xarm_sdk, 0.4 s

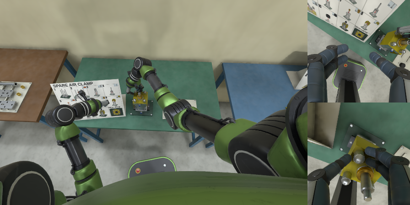R 597 17 187, 0 0 -100, 33 -95 0, 25, tips 0 -22 145, 12 20 147, -12 20 146. L 442 203 341, 40 -2 -92, 29 -95 14, 39, tips 0 29 146, 12 -27 146, -12 -28 146. Base. Camera 96 -11 1001, 44 -8 -89, -19 -98 0
right.set_servo_cartesian([596.9, 16.7, 186.6, 179.9, -0.1, 19.0])
right.set_gripper_position(167)
right.move_thumb(0.0, -22.1, 145.2)
right.move_index(11.5, 19.9, 146.8)
right.move_middle(-11.5, 19.8, 145.9)
left.set_servo_cartesian([442.3, 203.0, 341.2, 171.1, -22.0, 20.2])
left.set_gripper_position(265)
left.move_thumb(0.0, 28.8, 145.7)
left.move_index(11.5, -27.4, 146.3)
left.move_middle(-11.5, -27.8, 146.5)
base.move(0.0, 0.0, 0.0)

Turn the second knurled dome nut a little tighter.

right.set_servo_cartesian([596.5, 17.6, 187.5, 179.9, -0.1, 41.3])
right.set_gripper_position(172)
right.move_thumb(0.0, -21.8, 145.8)
right.move_index(11.5, 20.6, 147.1)
right.move_middle(-11.5, 20.7, 146.7)
left.set_servo_cartesian([442.1, 203.0, 341.3, 171.1, -22.0, 20.2])
left.set_gripper_position(269)
left.move_thumb(0.0, 28.9, 145.7)
left.move_index(11.5, -27.3, 146.2)
left.move_middle(-11.5, -28.6, 146.7)
base.move(0.0, -0.1, 0.0)
